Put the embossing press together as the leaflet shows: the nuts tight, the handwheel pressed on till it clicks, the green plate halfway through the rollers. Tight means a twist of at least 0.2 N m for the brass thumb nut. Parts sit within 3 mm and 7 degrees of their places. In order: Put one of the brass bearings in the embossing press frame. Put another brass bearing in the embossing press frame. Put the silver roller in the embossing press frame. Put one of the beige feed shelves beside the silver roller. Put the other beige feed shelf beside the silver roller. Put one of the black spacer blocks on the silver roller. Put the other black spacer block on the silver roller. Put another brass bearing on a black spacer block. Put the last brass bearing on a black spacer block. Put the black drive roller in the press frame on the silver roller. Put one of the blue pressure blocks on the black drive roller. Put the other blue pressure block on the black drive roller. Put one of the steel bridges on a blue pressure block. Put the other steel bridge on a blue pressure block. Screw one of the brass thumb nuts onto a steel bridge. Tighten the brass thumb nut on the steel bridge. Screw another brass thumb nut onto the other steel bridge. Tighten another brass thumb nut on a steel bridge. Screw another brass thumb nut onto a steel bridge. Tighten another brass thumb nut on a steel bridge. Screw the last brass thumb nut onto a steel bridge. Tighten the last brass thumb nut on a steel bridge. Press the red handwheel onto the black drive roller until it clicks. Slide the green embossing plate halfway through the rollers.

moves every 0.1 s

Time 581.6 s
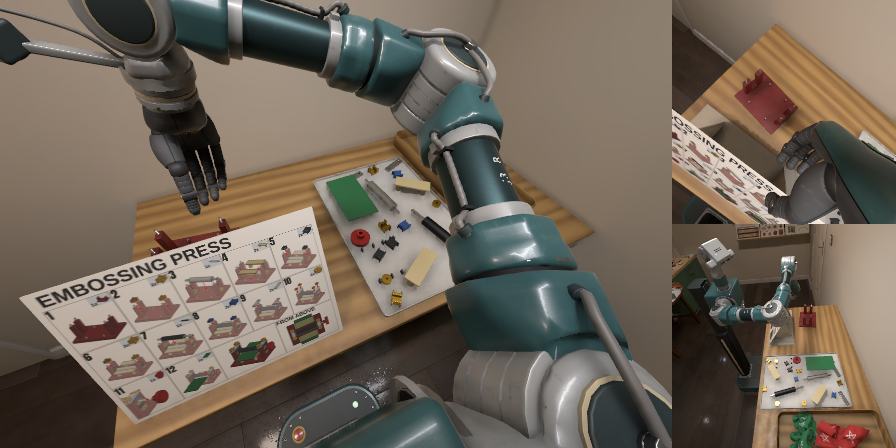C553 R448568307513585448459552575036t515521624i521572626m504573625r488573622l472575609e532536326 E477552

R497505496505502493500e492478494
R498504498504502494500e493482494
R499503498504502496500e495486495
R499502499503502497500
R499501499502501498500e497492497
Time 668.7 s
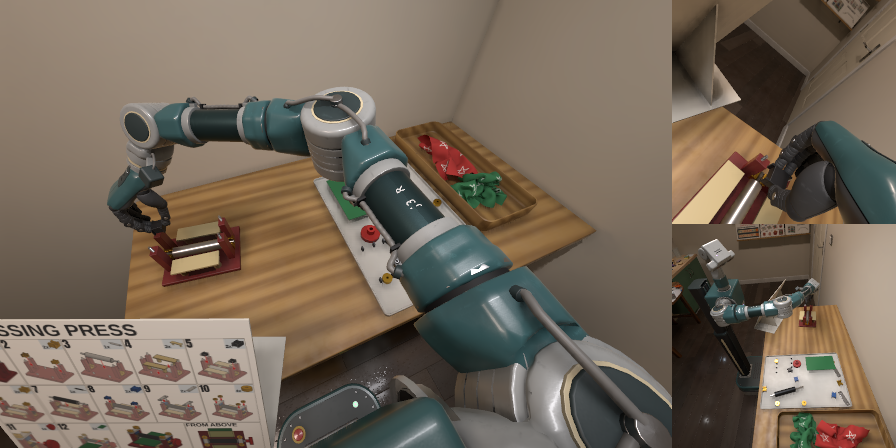C553 R400608328502600500406501465018t515529624i521562625m505562626r489566622l473577610e502549320 E477552

R462526499501516501500
R482532500501509501500
R496523501
R501510501e501525499
R501501499501500500500
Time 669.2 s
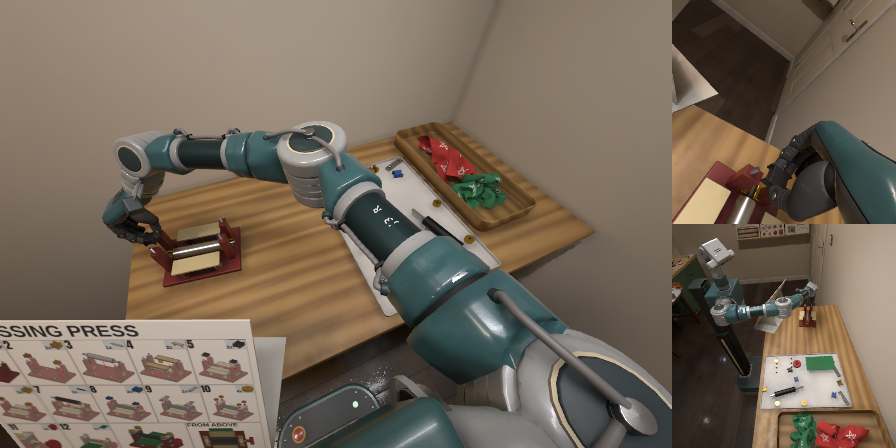C553 R392619328501600500403501476018t515529624i521562625m505562626r489566622l473577610e493559316 E477552

R501501500
hold
hold
R502501498500497501500
R503503497499494501500
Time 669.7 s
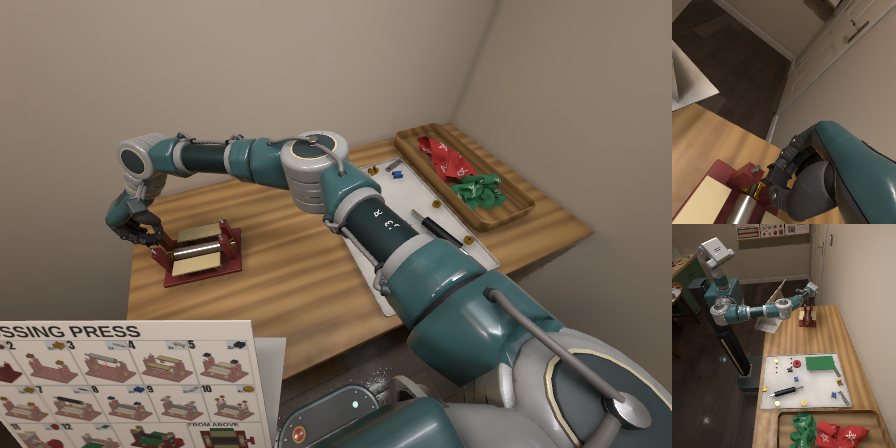C553 R392620328501600501404501473018t515529624i521562625m505562626r489566622l473577610e493562316 E477552

R502504498499495501500
R500505498
R500507499
R501510499
R501514499
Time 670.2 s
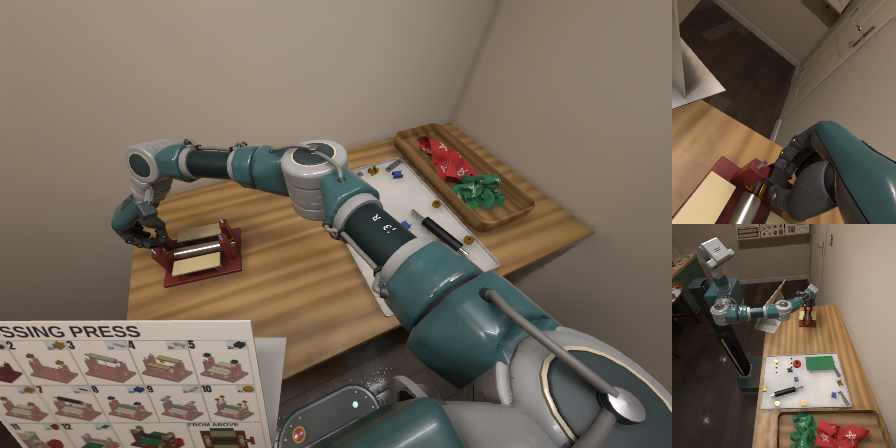C553 R393624328500600500405500470018t515529624i521563625m505562626r489566622l473577610e493565315 E477552

R500519498
R500521499
R500520499
R501514499
R501508499
